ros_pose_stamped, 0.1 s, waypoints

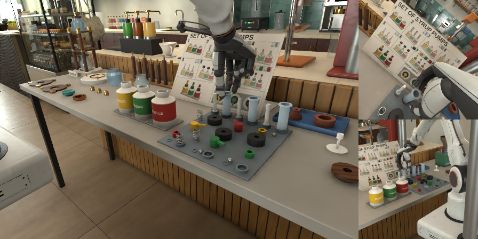R 714 -256 100, 0 0 -100, 100 0 0, 47, tips 21 32 177, 33 101 178, 9 100 178, -14 57 94, -31 55 85. Base. Camera 19 -576 338, 73 55 -41, 59 -81 -4
pose: {position: {x: 0.7139, y: -0.2557, z: 0.0997}, orientation: {x: 0.707, y: 0.707, z: -0.002, w: 0.002}}
gripper: {position: 0.0470}
thumb: {thumb_x: 0.0211, thumb_y: 0.0323, thumb_z: 0.1766}
index: {index_x: 0.0334, index_y: 0.1006, index_z: 0.1779}
middle: {middle_x: 0.0090, middle_y: 0.1004, middle_z: 0.1780}
ring: {ring_x: -0.0139, ring_y: 0.0569, ring_z: 0.0941}
little: {little_x: -0.0305, little_y: 0.0552, little_z: 0.0847}
base: {forward: 0.0000, left: 0.0000, turn_left: 0.000}

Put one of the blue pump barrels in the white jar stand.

pose: {position: {x: 0.7162, y: -0.2566, z: 0.0835}, orientation: {x: 0.707, y: 0.707, z: 0.000, w: 0.000}}
gripper: {position: 0.0473}
thumb: {thumb_x: 0.0212, thumb_y: 0.0322, thumb_z: 0.1763}
index: {index_x: 0.0333, index_y: 0.1008, index_z: 0.1779}
middle: {middle_x: 0.0089, middle_y: 0.1005, middle_z: 0.1777}
ring: {ring_x: -0.0139, ring_y: 0.0569, ring_z: 0.0943}
little: {little_x: -0.0297, little_y: 0.0552, little_z: 0.0841}
base: {forward: 0.0000, left: -0.0003, turn_left: 0.000}
